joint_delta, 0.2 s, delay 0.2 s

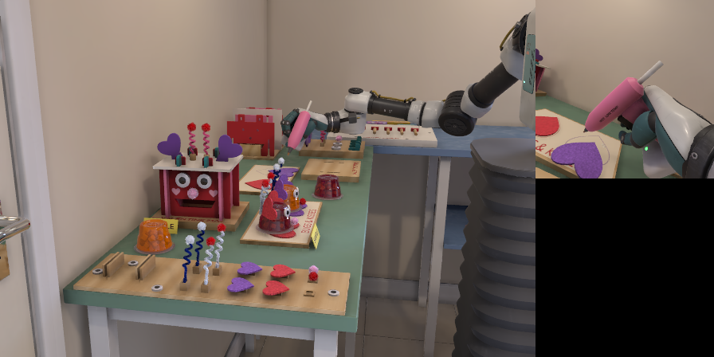R joints 27 43 66 116 -38 -61, 634 -431 105, 67 42 -61, 67 2 75, 0, tips 4 21 123, 20 34 101, 5 36 104, -8 26 75, -18 26 83. Torso joints 360. Base. Camera 353 1205 434, 19 -95 -27, -98 -20 0

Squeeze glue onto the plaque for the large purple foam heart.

R337629583790426824500t499502500i500500500m500500500r500501496l503499497 B500500500
